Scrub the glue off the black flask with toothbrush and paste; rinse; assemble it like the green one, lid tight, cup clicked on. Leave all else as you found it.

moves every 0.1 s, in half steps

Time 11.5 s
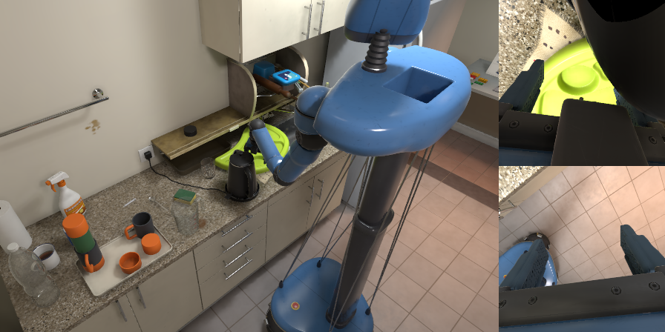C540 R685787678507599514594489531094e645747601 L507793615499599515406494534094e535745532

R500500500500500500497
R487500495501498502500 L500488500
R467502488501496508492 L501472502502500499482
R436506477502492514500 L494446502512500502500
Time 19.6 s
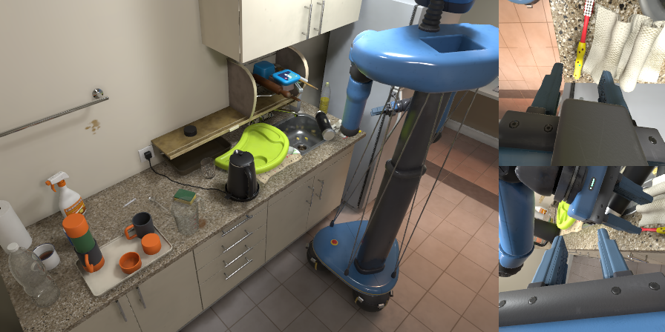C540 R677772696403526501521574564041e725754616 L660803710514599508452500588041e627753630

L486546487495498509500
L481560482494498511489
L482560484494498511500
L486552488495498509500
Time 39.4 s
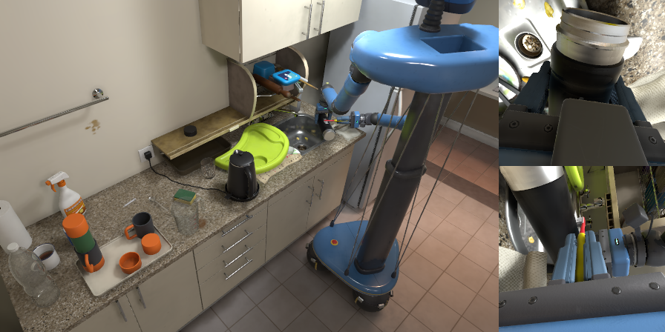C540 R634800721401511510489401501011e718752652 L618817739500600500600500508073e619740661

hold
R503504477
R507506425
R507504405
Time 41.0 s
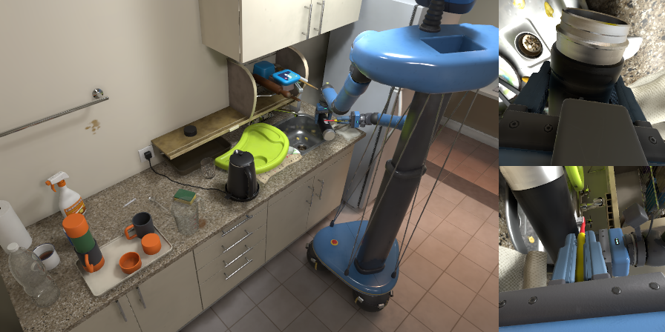C540 R635800721401511509489401501011e718752652 L618817739500600500600500508073e619740662

R495504545
R502504475
R504504444
R504504459
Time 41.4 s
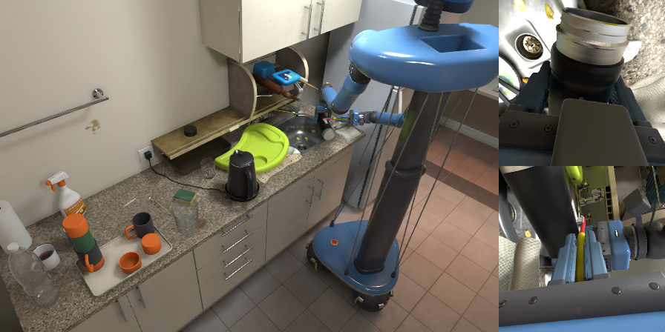C540 R634800723401511511490401501011e718752652 L618817739500600500600500508073e619740662

hold
hold
hold
R501504478
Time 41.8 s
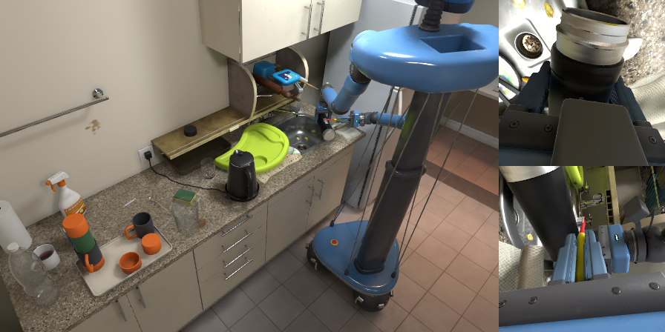C540 R635800721401511510489401501011e718753651 L618817739500600500600500508073e619740661

R503504442
R504504453
R499504513
R494504563
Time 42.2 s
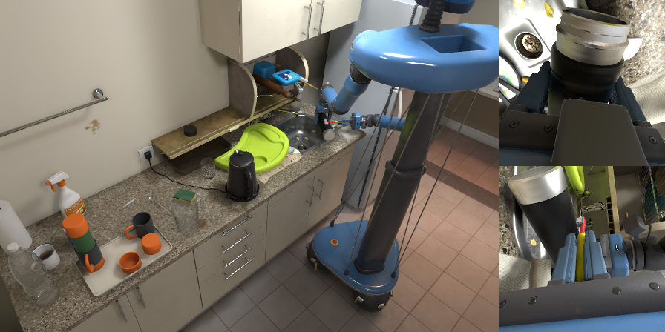C540 R635800716401511510489401501011e720754647 L618817739500600500600500508073e619740662

R491504586
R496504547
R501504478
R507504425
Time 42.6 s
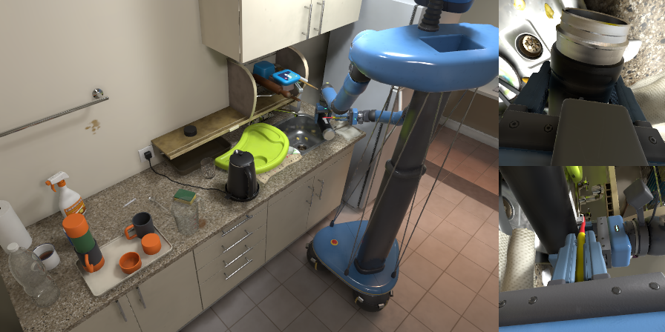C540 R634800726401511510489401501011e717751655 L617817740500600499600500508073e619740662

R508504407
R505502446
R498502516
R493504566
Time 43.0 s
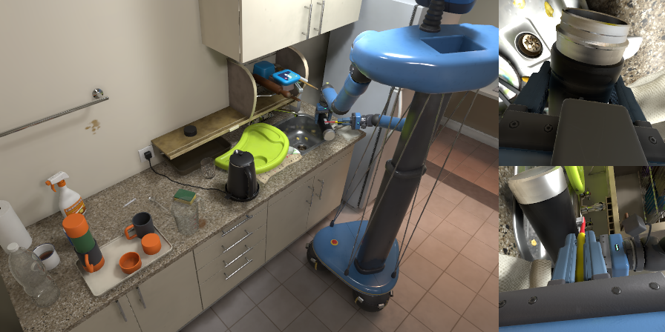C540 R635800716401511510489401501011e720754647 L618817739500600500600500508073e619740661

R493504586
R496504547
R501504478
R507504425
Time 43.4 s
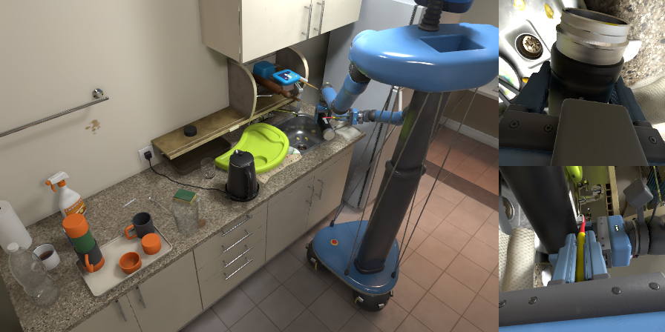C540 R634800726401511510489401501011e717751656 L617817740500600500600500508073e619740662

R508502407
hold
R498504516
R493504566
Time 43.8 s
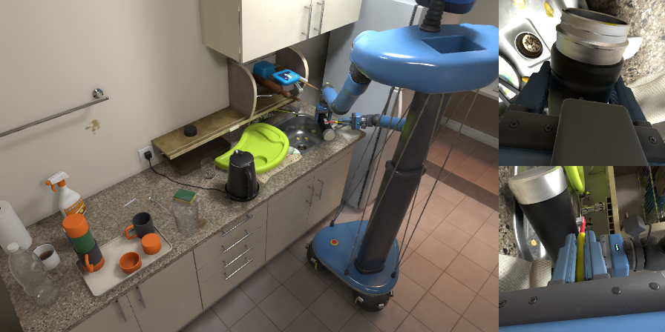C540 R635800716401511510489401501011e720754647 L618817739500600500600500508073e619740661

R491504586
R495504545
R503504477
R507504425
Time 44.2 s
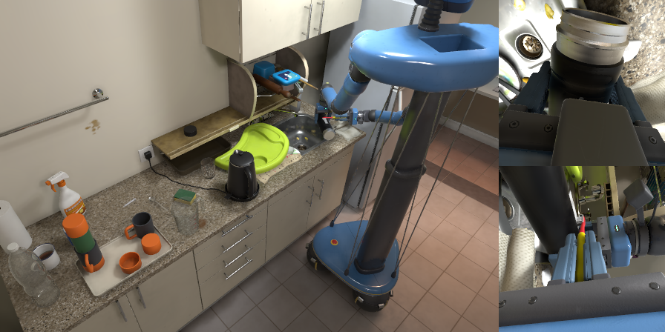C540 R634800726401511510489401501011e717751655 L617817740500600500600500508073e619740662

R508504407
R505502446 L499500498
R498502516
R493504566
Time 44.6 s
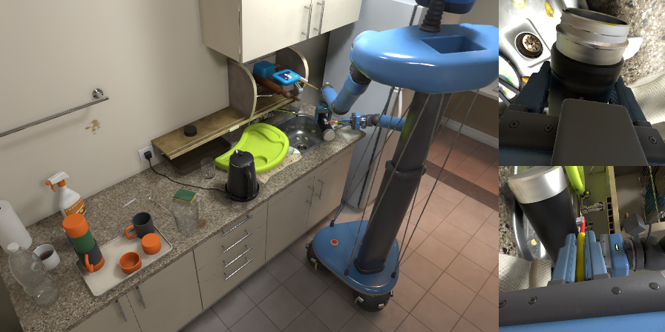C540 R635800716401512510489401501011e720754647 L618817739500600500600500508073e619740662

R492506584
R495504545
R503504477
R507504425
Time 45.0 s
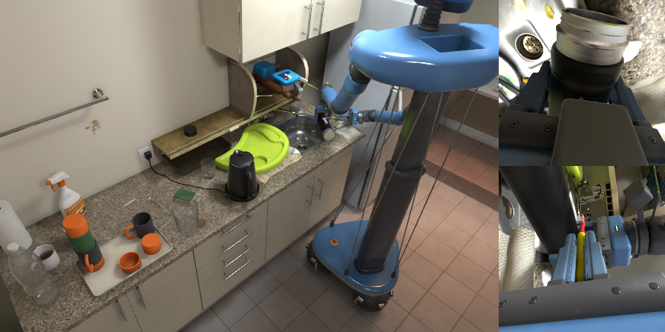C540 R634800726401511510489401501011e717751655 L617817740500600500600500508073e619740662

R508504407
R505504446
R498504516
R493504566
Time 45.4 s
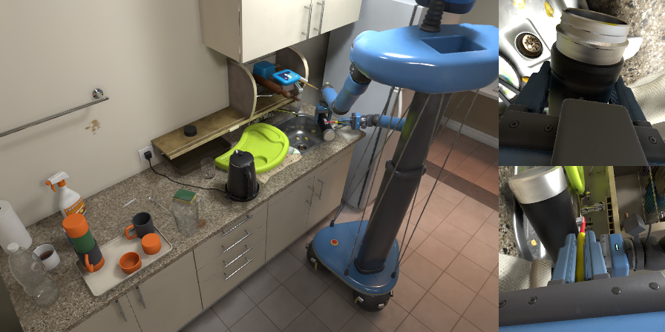C540 R635800716401511510489401501011e720754647 L618817739500600500600500508073e619740661

R492504584
R495504545
R501504478
R507504425
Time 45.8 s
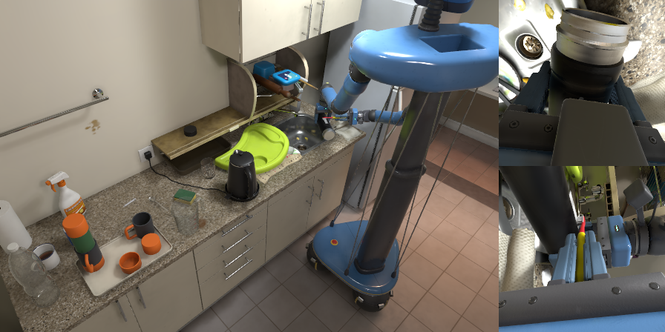C540 R634800726401511510489401501011e717751655 L617817740500600500600500508073e619740662

R508504407
R505504446
R498504516
R493506566
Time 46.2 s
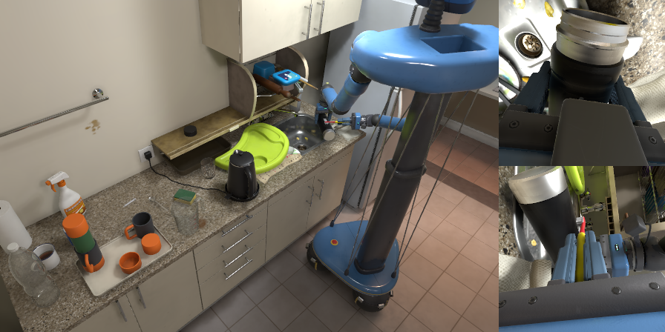C540 R635800716401511510489401501011e720754647 L618817739500600500600500508073e619740662

R491506586
R496504547
R503504477
R507504425
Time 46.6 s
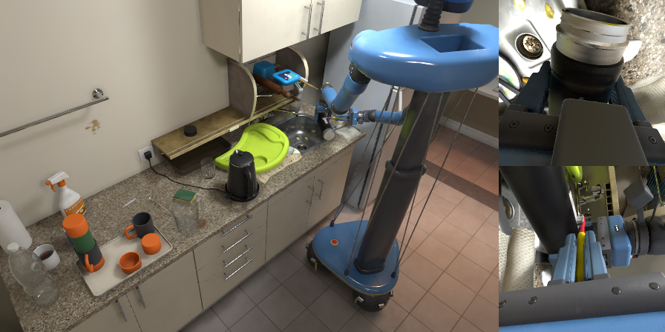C540 R634800725401511510489401501011e717751656 L617817740500600500600500508073e619740662

R508504407
R505504446
R498504516
R493504566
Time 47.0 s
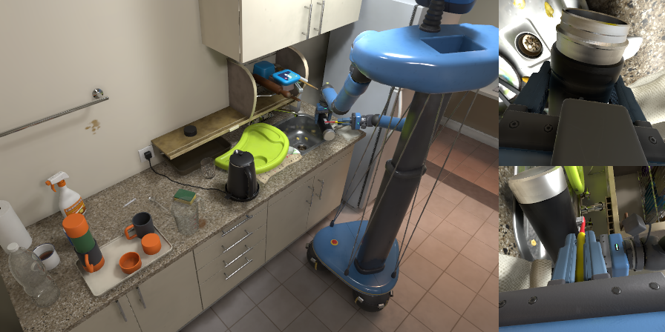C540 R635800716401511510489401501011e720754647 L618817739500600500600500508073e619740662

R492504584
hold
R501504478
R505504446
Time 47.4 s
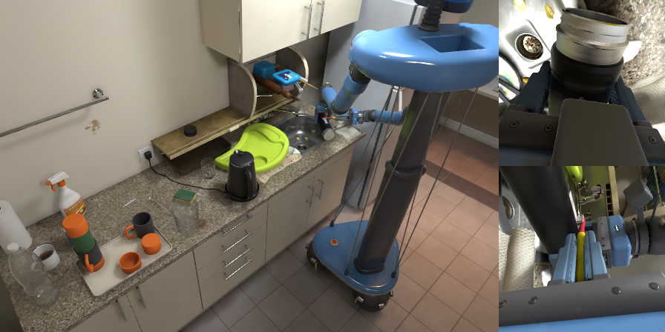C540 R634800726401511510489401501011e717751656 L617817740500600500600500508073e619740662

R504504459
hold
hold
hold
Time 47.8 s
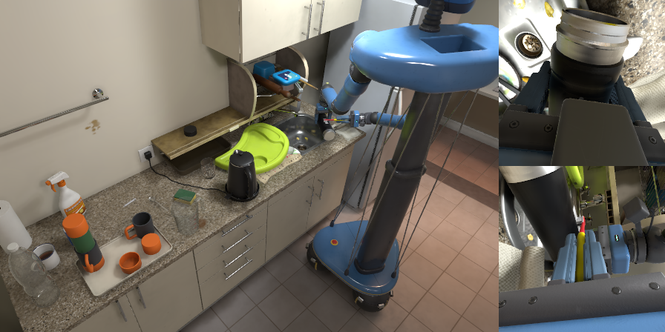C540 R635800721401511510489401501011e718753651 L618817739500600500600500508073e619740661

R509492496
R519480494
R522472495
R520474496 L500500500500502500520
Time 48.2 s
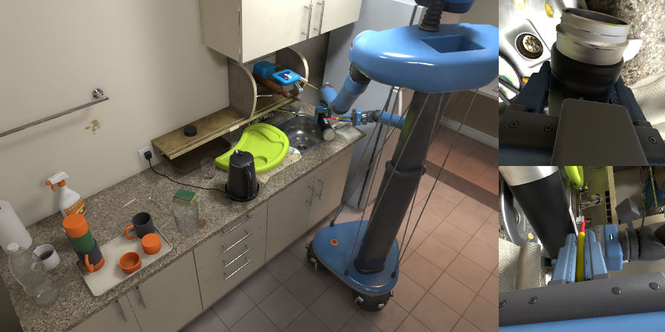C540 R638797720401513510487401501011e720754647 L617817739500600500600500508073e619740662

R512484497
hold
hold
hold
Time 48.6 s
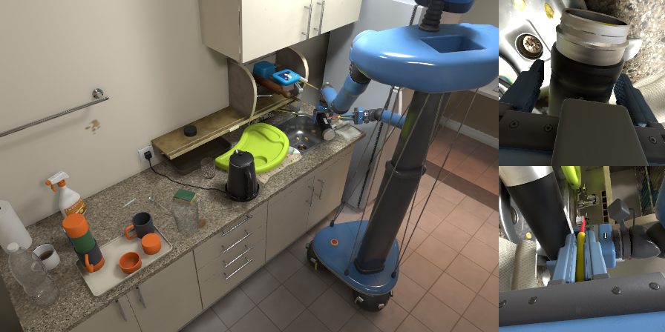C540 R639795720401512510488401501011e721754645 L617817739500600500600500507093e619740662

hold
L500496500
L500486500
R502498499498500501500 L502470499
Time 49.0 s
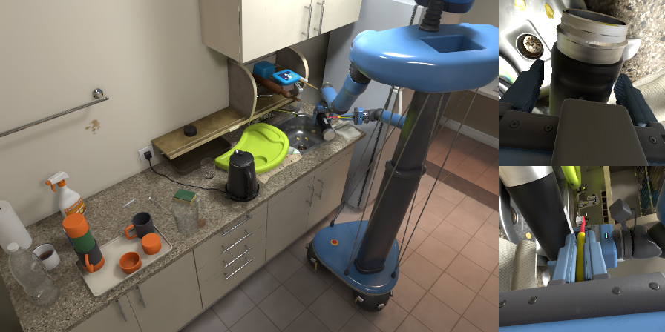C540 R639795720401512510488401501011e721754645 L617816739500600500600500507093e619740662

R506498498487502501500 L500446496502496499500
R510498493472506501500 L501428493503490497484
R517498488451512503500 L506424478507474491500
R522496484433516505500 L511424465510456483467
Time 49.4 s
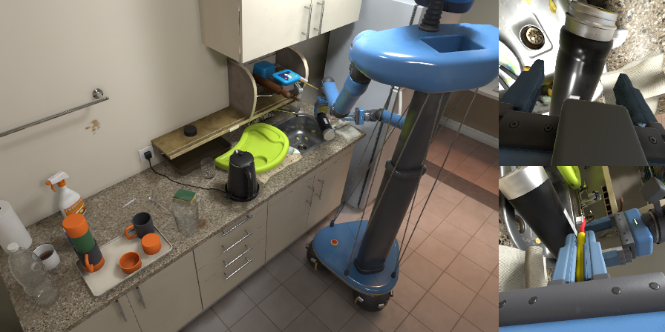C540 R642794719402513512490403523011e723755642 L618802738504600503598496517086e619744655

R521494482424520504500 L517432447513438475500
R517492484422522505500 L518436440514426468472
R510490487420522506500 L517438438516420465500
R502490488418522507500 L515436439517420462489
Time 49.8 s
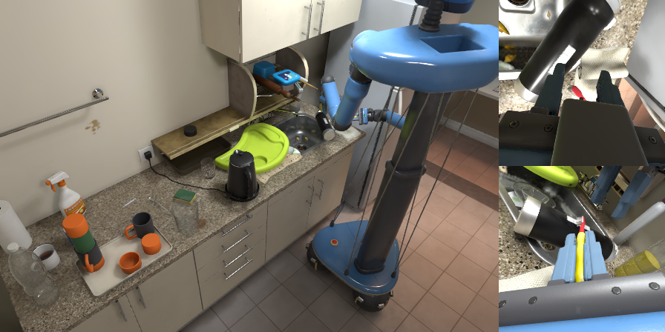C540 R645793716403519518501433574011e726755633 L622787725519596521574472562044e618752636

R493490488416516508500 L513438440520422461500
R485488491416510508500 L514438442521424458500
R481486491416504508500 L512440443521428458500
R479480492415500506500 L508444447521434458500
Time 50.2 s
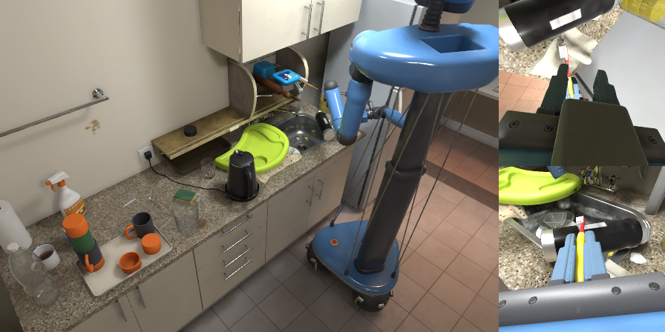C540 R643790713404524512511491599011e725755633 L624773712526583549518446582035e620755611

R481472495415500504500 L504454459518448466500
R481464502416504501500 L502468473511466476500
R481458506420510497500 L501486487505484487500
R481452510427514496500
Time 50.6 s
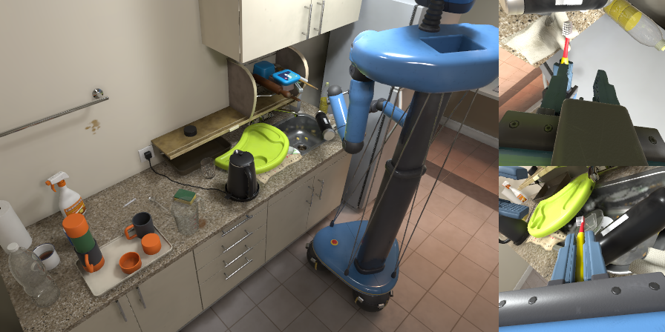C540 R638783713404527500514551585011e723755639 L625766706526573564485438577035e623754596

R485460511443514498500
R489470509462510499500
R494484502480506500500
hold
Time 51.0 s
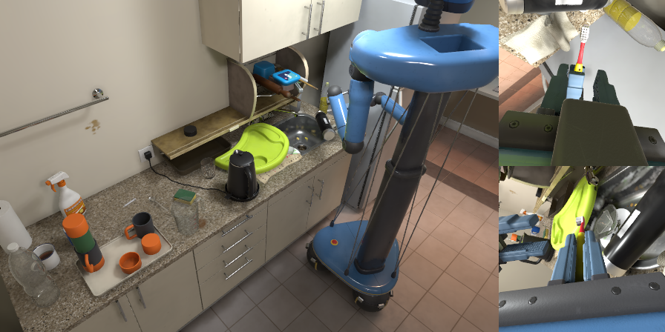C540 R636776715404528499521574564011e722755641 L625766706526573564485438577035e623754596

R502500499500500500500
L500498500500498500500
hold
hold
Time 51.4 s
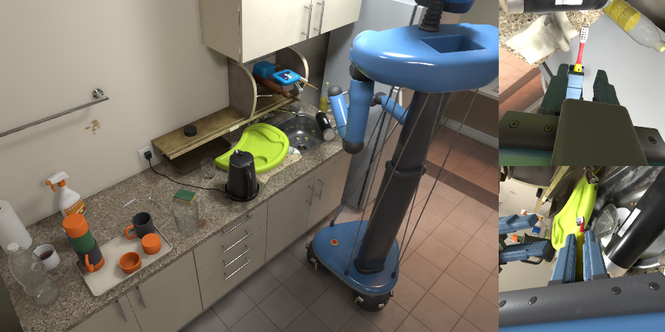C540 R636776715404528499521574564011e722755641 L625766706525573564484438577035e623754596

L503510507
L506522515
L509534527
L512544534
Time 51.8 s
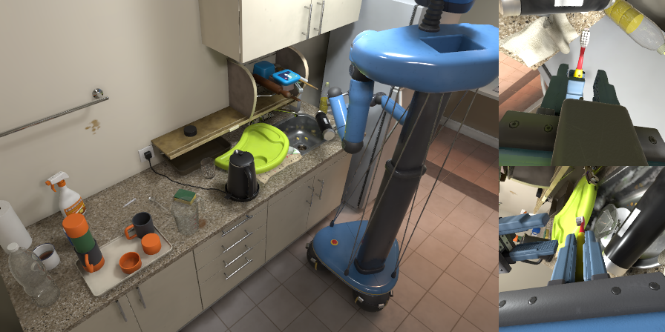C540 R636776715404528499521574564011e722755641 L626770709525573564484438577035e622754597

L512542534
L510534528502500499500
L509524520
R499498498 L507514510
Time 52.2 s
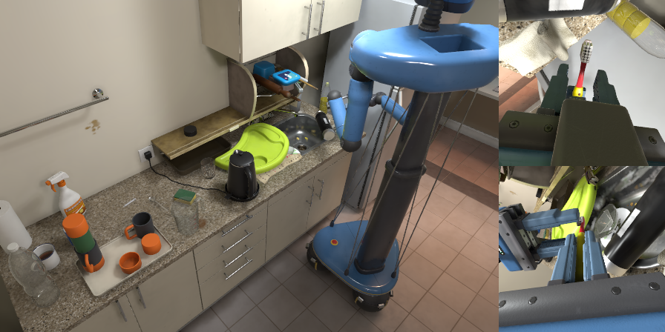C540 R636776715404528499521574564011e722755641 L628779716525572564484438577035e622755601

L502506504
hold
L500498500
L500498500500500500465
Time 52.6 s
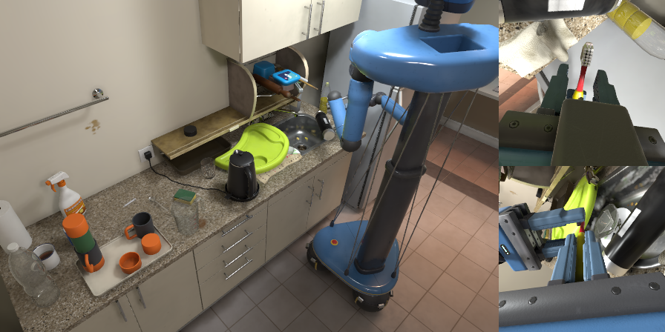C540 R636776715404528499521574564011e722755641 L629779716525572564484438576035e621755601

hold
hold
hold
hold
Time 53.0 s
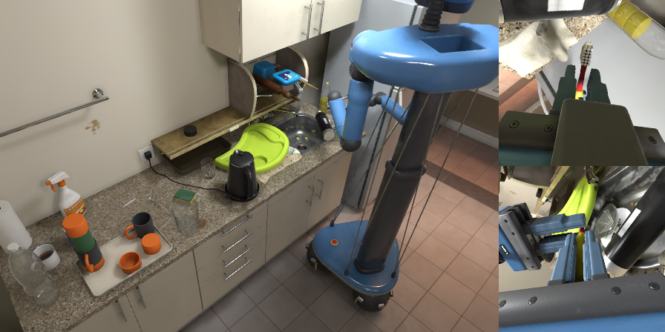C540 R636776715404528499521574564011e722755641 L629779716525572564484438577011e621755601

hold
hold
R500500500
hold
hold
R500500500500500500525
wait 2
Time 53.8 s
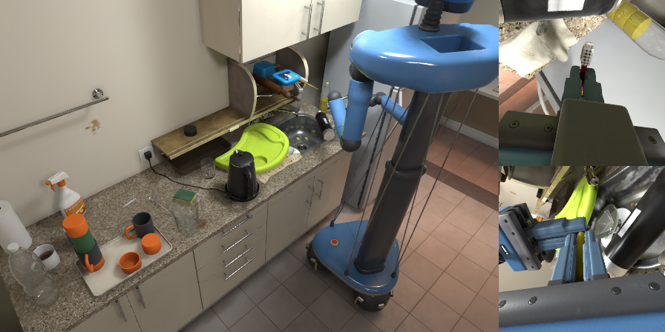C540 R636776715404527499520574564015e722755641 L629779716525572564484438577007e621755601

hold
hold
hold
R509496501
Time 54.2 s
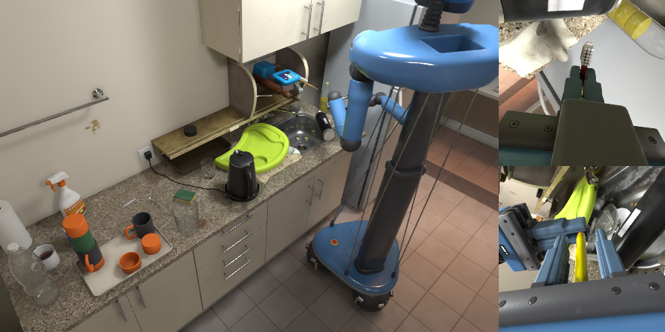C540 R636776715404528499521574564036e722755641 L629779716525572564484438577007e621755601

R526492500
R552486500 L502502499498500501500
R579478501500504500500 L506504499496500500500
R597476509502516499500 L517520495487496499500
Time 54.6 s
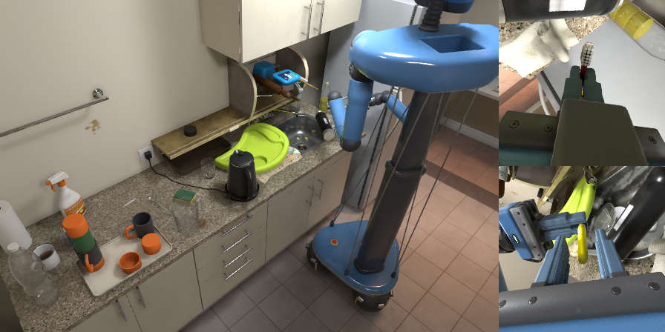C540 R647773715404528500522574563036e724755638 L629780716526573563484439578007e621755602

R607478517506534499500 L534546488472490497500
R609480527508554499500 L554570479455482497500
R606482535510568498500 L571590472442474501500
R592486532508564499500 L579598466437468505500
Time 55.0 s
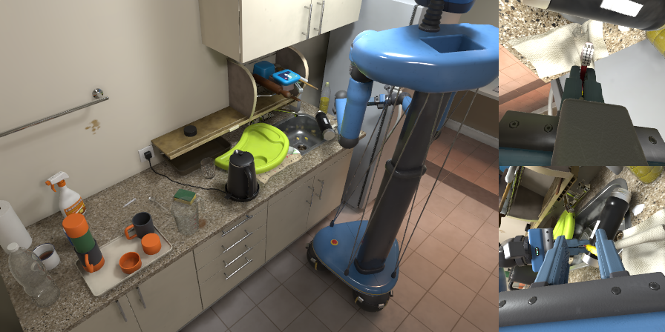C540 R670769721411528537545570555036e727755619 L640795712519590540472466590007e621755610

R569490525506548499500 L579596462439464509500
R542494517504530500500 L570588466448468511500
R517498508503514501500 L550578474463476511500
R503500503 L529562486479484507500
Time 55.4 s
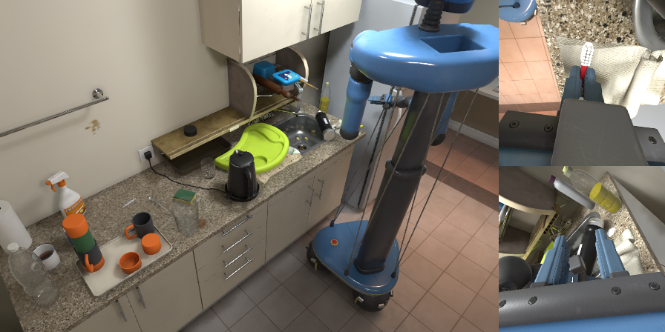C540 R681767724423526558557569545036e727753610 L655815705505600506452497588007e626754626

R500500500 L512544493
L501528497
L496514502
L492506508500500500500
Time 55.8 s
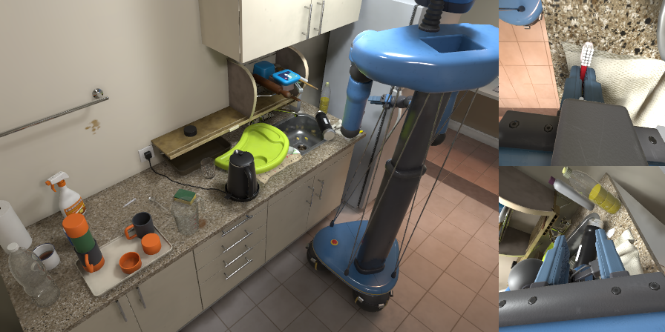C540 R681767724423526558557569545036e727753610 L657821704505600503450500587007e627753628

L488504512
L487504514
L487504514
L489502511
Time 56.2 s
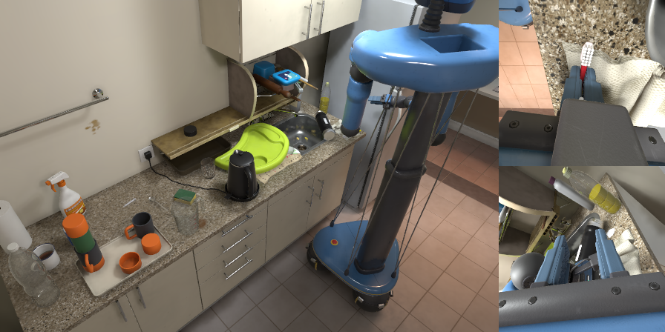C540 R681767724423526558557569545036e727753610 L654822707504600502450500586007e627753630

L493502505
L496502502500500500511
hold
hold
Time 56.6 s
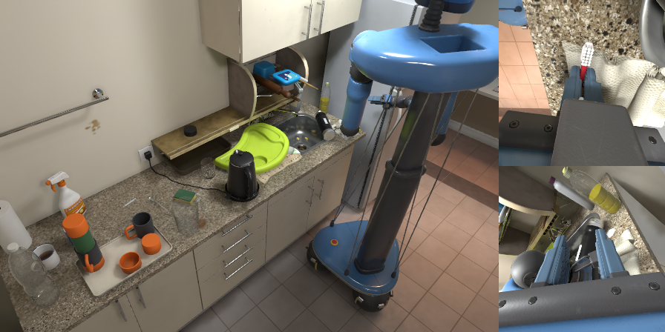C540 R681767724423526558557569545036e727753610 L654821708505600502450500586007e627753631

hold
hold
hold
L498494501
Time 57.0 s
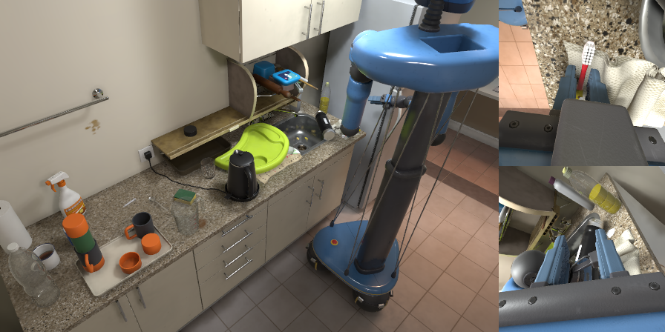C540 R681767724423526558557569545036e727753610 L654821708504600502450500586018e627753631

L498480501503500501500
L494454501508500503500
L486422502515502504500
L477402503525502507500
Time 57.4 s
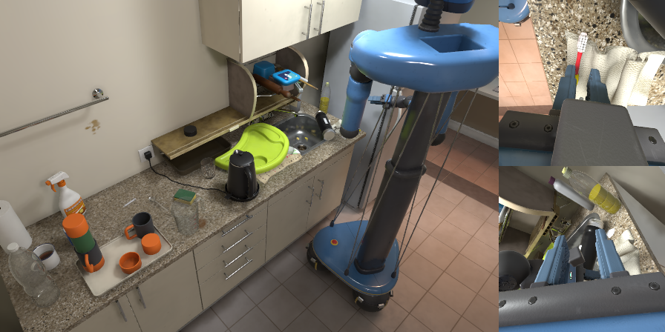C540 R681767724423526558557569545036e727753610 L651809708502599511450492586018e626754627

L470392502533500510500
L470402502532500508500
L477428503525500507500
L486460504513500505500
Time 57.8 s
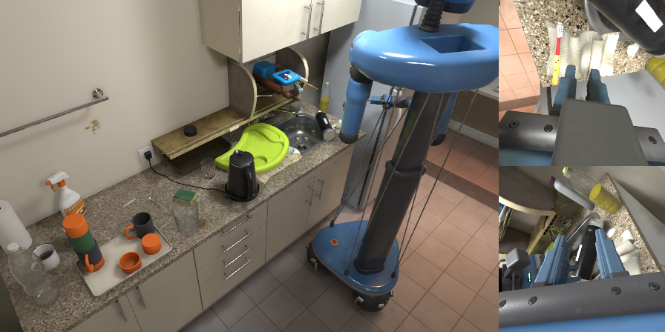C540 R681767724423526558557569545036e727753610 L646790709496595531451471582018e623755618

L494484502505500502500
hold
hold
hold
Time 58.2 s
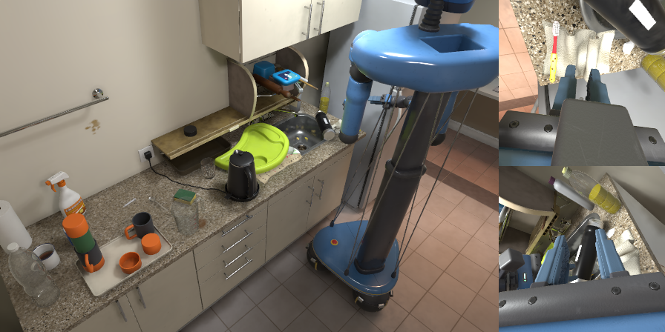C540 R681767724423526558557569545036e727753610 L646789709496595532451470582018e623755617

B501500504
B502500514
B504500528
B506500543
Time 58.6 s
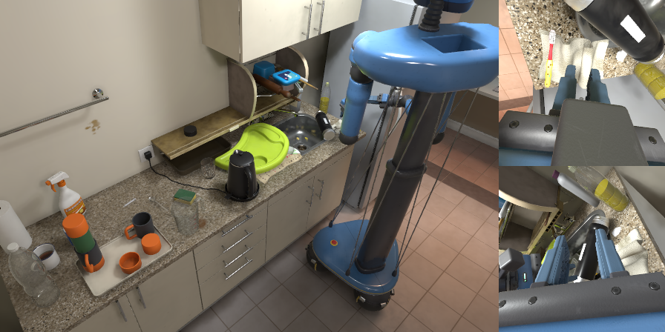C540 R673767725420526553554569548036e726753613 L639789708494595532447470579018e622755616

B508501554
L498500501 B510501563
B510501569
B510501571
